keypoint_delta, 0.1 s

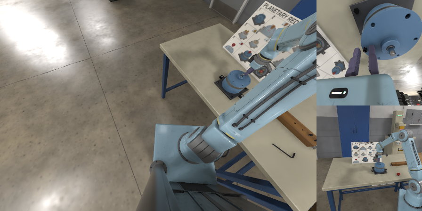R 510 464 430, 0 100 0, -89 0 -46, 21. Camera 1429, 0 90 43, 100 0 0

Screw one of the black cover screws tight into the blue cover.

R503500497487500514512500485
